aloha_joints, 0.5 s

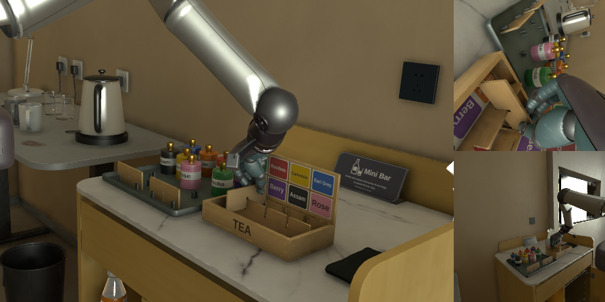R joints 4 69 -41 82 -87 -81 -3, 598 -142 72, 51 3 -86, -5 100 1, 0, tips 15 39 124, 24 53 125, 6 52 125, -9 41 57, -21 38 54. Torso joints 732. Base. Camera -142 -871 417, 65 72 -25, 75 -66 5
[0.070, 1.205, -0.722, 1.431, -1.516, -1.422, -0.061, 0.00, 0.015, 0.039, 0.124, 0.024, 0.053, 0.125, 0.006, 0.052, 0.125, -0.009, 0.041, 0.057, -0.021, 0.038, 0.054, 0.732, 0.000, 0.000, 0.000]

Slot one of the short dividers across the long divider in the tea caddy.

[0.085, 1.256, -0.699, 1.407, -1.492, -1.403, -0.086, 0.00, 0.017, 0.058, 0.116, 0.021, 0.044, 0.121, 0.005, 0.043, 0.120, -0.010, 0.041, 0.058, -0.020, 0.038, 0.054, 0.732, 0.000, 0.000, 0.000]
